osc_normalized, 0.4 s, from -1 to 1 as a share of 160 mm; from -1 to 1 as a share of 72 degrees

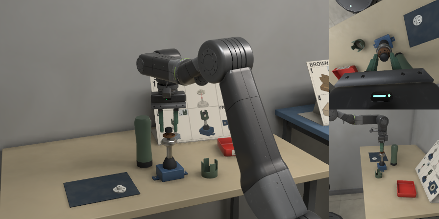R 268 -560 176, 1 0 -100, 100 -5 1, 34. Base. Camera 396 753 645, -8 -95 -29, -99 10 -3

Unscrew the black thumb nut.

[0.001, 0.000, 0.000, 0.001, 0.001, -0.314, 0.38, 0.000, 0.000, 0.000]
